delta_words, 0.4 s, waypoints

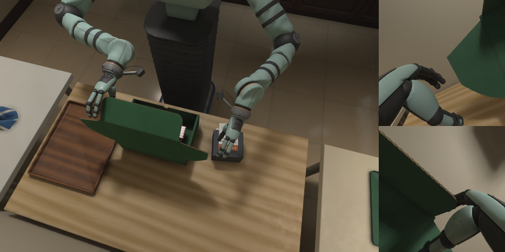R -281 612 317, -17 70 -69, -33 -70 -63, 81, tips 13 -9 104, 18 85 105, 3 88 105. L 89 702 224, -39 84 -36, 8 43 90, 61, tips 13 -3 104, 20 -76 106, 5 -76 105. Base. Camera 903, -2 92 39, 100 2 0

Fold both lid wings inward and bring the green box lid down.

R left 88 up 26 near 5 tipnear 2 cw 9 tipright 14 close 17t500511501i500493500m500489500 L right 8 up 1 near 34 ccw 13 tipleft 8 open 1t500501500i500500500m500499500 B500500500
